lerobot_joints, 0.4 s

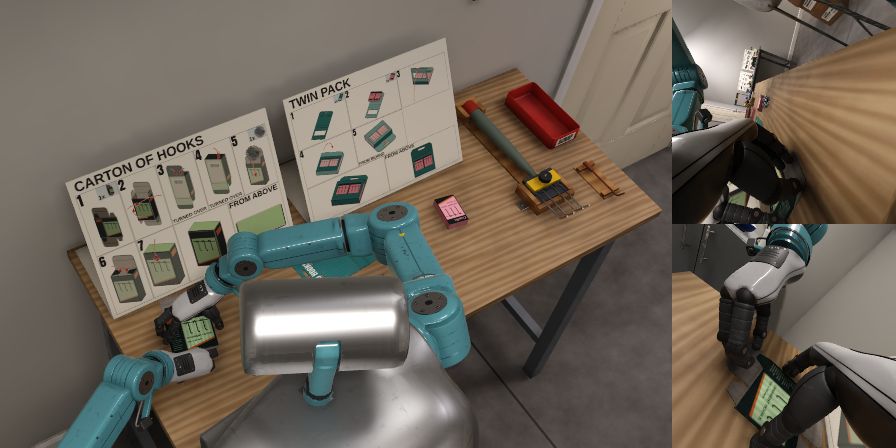R joints 66 36 -87 91 77 -39 -18, 468 -77 14, 0 2 -100, 36 93 2, 93, tips 15 -7 124, 21 100 126, 4 101 125. L joints 43 27 -69 101 62 -44 -63, 406 -30 16, 44 -25 -86, 36 93 -8, 22, tips 14 -28 124, 21 -65 125, 4 -65 125. Torso joints 361. Base. Camera -318 417 1567, 42 -45 -79, -65 -76 9
{"right_j1.pos": 65.5, "right_j2.pos": 36.2, "right_j3.pos": -87.0, "right_j4.pos": 91.3, "right_j5.pos": 76.9, "right_j6.pos": -39.4, "right_j7.pos": -17.8, "right_grip.pos": 97, "right_thumb_x.pos": 15.3, "right_thumb_y.pos": -7.1, "right_thumb_z.pos": 124.4, "right_index_x.pos": 20.8, "right_index_y.pos": 99.8, "right_index_z.pos": 126.1, "right_middle_x.pos": 4.0, "right_middle_y.pos": 101.4, "right_middle_z.pos": 125.4, "left_j1.pos": 43.2, "left_j2.pos": 27.1, "left_j3.pos": -68.9, "left_j4.pos": 101.2, "left_j5.pos": 62.1, "left_j6.pos": -43.5, "left_j7.pos": -63.0, "left_grip.pos": 22, "left_thumb_x.pos": 13.9, "left_thumb_y.pos": -28.4, "left_thumb_z.pos": 124.0, "left_index_x.pos": 20.6, "left_index_y.pos": -64.5, "left_index_z.pos": 124.8, "left_middle_x.pos": 4.2, "left_middle_y.pos": -65.4, "left_middle_z.pos": 124.9, "t1.pos": 360.7, "forward.pos": 0.0, "left.pos": 0.0, "turn_left.pos": 0.0}

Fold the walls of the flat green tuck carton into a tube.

{"right_j1.pos": 65.4, "right_j2.pos": 36.1, "right_j3.pos": -87.0, "right_j4.pos": 91.3, "right_j5.pos": 76.2, "right_j6.pos": -39.3, "right_j7.pos": -16.8, "right_grip.pos": 87, "right_thumb_x.pos": 15.4, "right_thumb_y.pos": 0.4, "right_thumb_z.pos": 125.8, "right_index_x.pos": 21.4, "right_index_y.pos": 99.4, "right_index_z.pos": 126.7, "right_middle_x.pos": 4.0, "right_middle_y.pos": 98.4, "right_middle_z.pos": 125.4, "left_j1.pos": 43.1, "left_j2.pos": 26.9, "left_j3.pos": -69.1, "left_j4.pos": 100.6, "left_j5.pos": 62.3, "left_j6.pos": -43.4, "left_j7.pos": -63.5, "left_grip.pos": 25, "left_thumb_x.pos": 17.3, "left_thumb_y.pos": -27.3, "left_thumb_z.pos": 125.0, "left_index_x.pos": 21.5, "left_index_y.pos": -66.6, "left_index_z.pos": 125.9, "left_middle_x.pos": 4.2, "left_middle_y.pos": -65.6, "left_middle_z.pos": 124.9, "t1.pos": 360.4, "forward.pos": -0.2, "left.pos": 0.2, "turn_left.pos": 0.0}
